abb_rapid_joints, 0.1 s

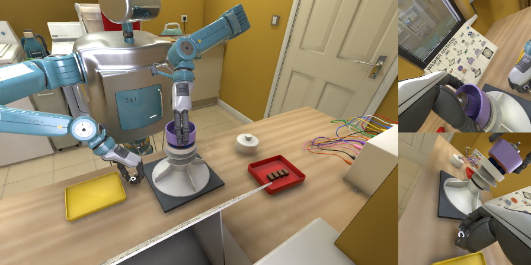R joints 109 60 -118 132 52 -41 42, 434 -159 819, 1 0 -100, 68 73 0, 10, tips 15 33 124, 23 59 125, 6 57 126. L joints 138 19 -110 110 84 -55 71, 499 -12 1000, -1 0 -100, -89 45 1, 96, tips 15 12 123, 21 -106 124, 4 -106 125. Torso joints 205. Base. Camera 932 -271 1328, -66 51 -56, 58 81 4
T_ROB_R: MoveAbsJ [109.1,59.9,-117.6,132.5,51.8,-40.6,41.6], vmax, fine, tool0;
T_ROB_R: g_MoveTo 9.9;
T_ROB_R: Set_thumb [15.1,33.0,124.4];
T_ROB_R: Set_index [23.5,59.1,125.4];
T_ROB_R: Set_middle [6.1,56.7,125.5];
T_ROB_L: MoveAbsJ [137.8,18.7,-110.2,110.0,83.7,-55.5,70.5], vmax, fine, tool0;
T_ROB_L: g_MoveTo 96.0;
T_ROB_L: Set_thumb [15.1,12.5,122.8];
T_ROB_L: Set_index [21.4,-106.2,124.0];
T_ROB_L: Set_middle [4.1,-105.8,125.4];
Set_torso [205.2];
Set_base [0.0,0.0,0.0];

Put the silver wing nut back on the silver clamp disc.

T_ROB_R: MoveAbsJ [113.6,60.6,-117.2,133.9,57.5,-42.1,39.4], vmax, fine, tool0;
T_ROB_R: g_MoveTo 0.0;
T_ROB_R: Set_thumb [15.0,42.6,121.5];
T_ROB_R: Set_index [22.9,55.5,124.2];
T_ROB_R: Set_middle [6.3,51.0,123.4];
T_ROB_L: MoveAbsJ [139.1,19.1,-108.3,108.3,87.1,-57.1,67.4], vmax, fine, tool0;
T_ROB_L: Set_thumb [15.2,12.7,122.7];
T_ROB_L: Set_index [21.3,-106.7,124.0];
T_ROB_L: Set_middle [4.2,-106.1,125.3];
Set_base [0.1,0.0,0.0];
